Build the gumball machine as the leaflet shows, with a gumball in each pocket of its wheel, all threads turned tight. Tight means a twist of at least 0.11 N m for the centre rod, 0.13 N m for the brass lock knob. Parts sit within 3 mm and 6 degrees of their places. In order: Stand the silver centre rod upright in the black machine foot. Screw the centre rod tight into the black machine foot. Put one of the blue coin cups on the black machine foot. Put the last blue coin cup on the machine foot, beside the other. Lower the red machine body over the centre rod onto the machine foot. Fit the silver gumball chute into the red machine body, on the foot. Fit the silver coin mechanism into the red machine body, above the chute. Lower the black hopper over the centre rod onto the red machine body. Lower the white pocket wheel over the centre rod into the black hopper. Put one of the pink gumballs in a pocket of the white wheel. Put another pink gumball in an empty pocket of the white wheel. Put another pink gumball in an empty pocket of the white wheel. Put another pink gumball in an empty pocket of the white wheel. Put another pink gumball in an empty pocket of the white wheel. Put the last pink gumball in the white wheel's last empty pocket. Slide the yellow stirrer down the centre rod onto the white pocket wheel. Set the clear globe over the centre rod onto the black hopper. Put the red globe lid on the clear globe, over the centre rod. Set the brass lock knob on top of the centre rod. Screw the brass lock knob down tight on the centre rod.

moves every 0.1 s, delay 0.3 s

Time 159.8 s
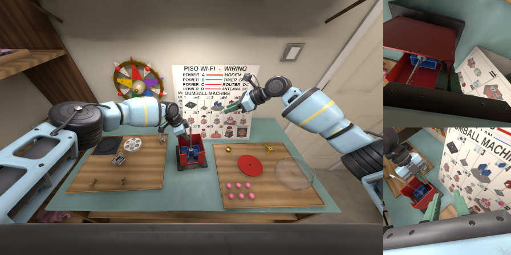C544 R538595375438570535549500587029e609570290 L490637368536593505484501599003e426556309 E500544

L500501500500500500515
hold
hold
hold
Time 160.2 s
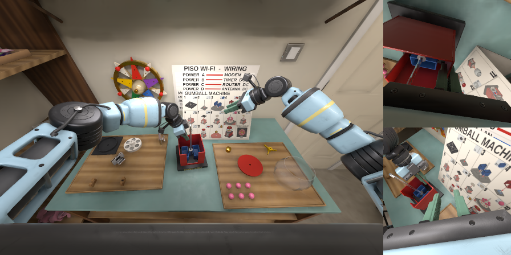C544 R538595376438570535549500587029e609570290 L490637368537593505484501599009e426556309 E500544

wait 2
L499487500
L495474499500500501504
L483470496502503503500e482471499
L471477491503507506508
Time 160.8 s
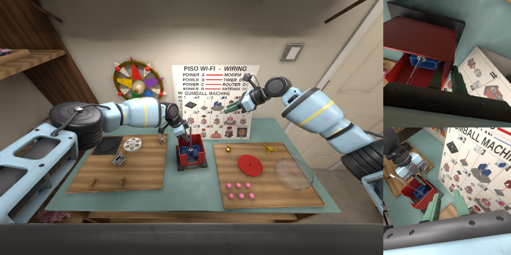C544 R538595375438570535549500587029e609570290 L490637368537593505484501599018e426555309 E500544

L458484488504509510500
L451491485505511512506
L449492485506512513500e468474489
L449493484506513513507
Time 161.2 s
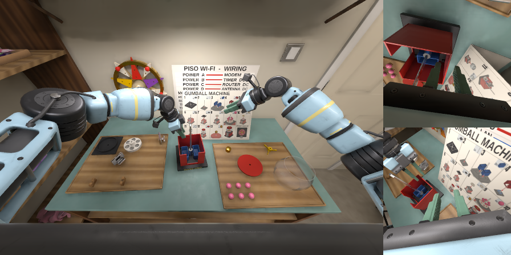C544 R538595376438570535549500587029e609570291 L478625365528596506493496600029e415543308 E500544

L449495484505513513500e468486486
L448497485504513514506e467494484
L448500485504512514500e467501484
L449503485503512514504e469503483
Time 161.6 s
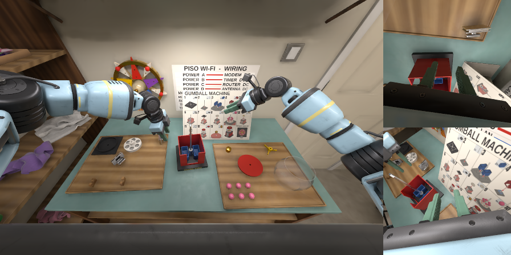C544 R538594375438570535549500587029e609570290 L456622357511599511514487598042e401534302 E500544

L451512485502512514500e473510485
L453520486501511514503e476515486
L453527485500511513500e477521486
L453525486501511513500e478519485
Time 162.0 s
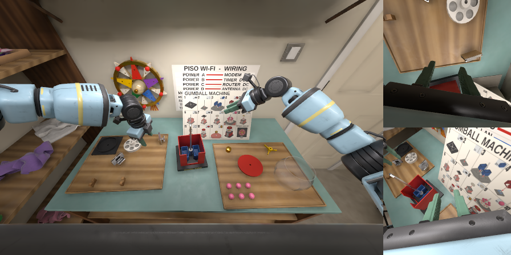C544 R538594375438570535549500587029e609570290 L433623351493598516534487593052e387536294 E500544

L455524487501511513500e480519484
L459523488500510512503e483518486
L469517491500507509500e487514488
L481511494500504506500e491512491
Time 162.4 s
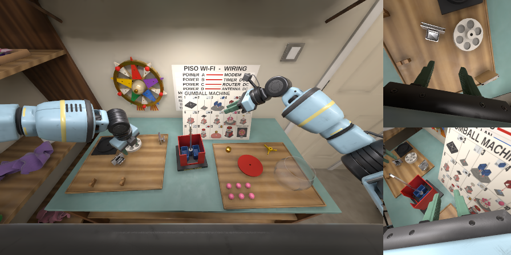C544 R538594375438570535549500587029e609570290 L416633344479596519549494587055e377544287 E500544

L492503498501502503500e495507494
L498502499
hold
hold
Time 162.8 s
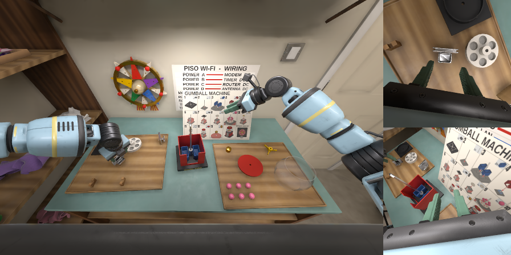C544 R539594375438570535549500587029e609570290 L404639341470593521558500582058e373549283 E500544

L498505501500498500500
L496511502500495500500
L493519504500491500500
L492525505500489499500
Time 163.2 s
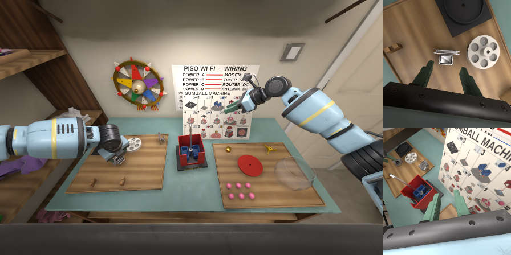C544 R538594375438570535549500587029e609570290 L403640341469593521558500582058e373550284 E500544

L493526504500491500500
L496523503500495500500e509510507
L498516501
L499510500
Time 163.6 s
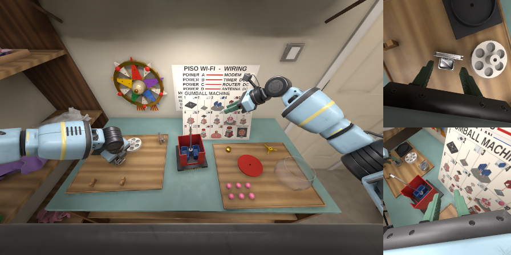C544 R538594375438570535549500587029e609570290 L400651343467593516545501589058e377556286 E500544

hold
L500501500
L501500500500500500460
L500500500500500500460
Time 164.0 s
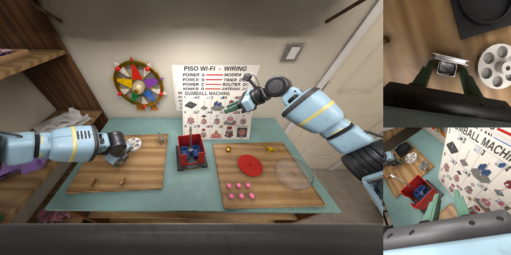C544 R538594375438570535549500587029e609570290 L399656343467593516544500590058e378558288 E500544

L500500500500500500460
L500500500500500500460
L500500500500500500490
L500500500500500500490
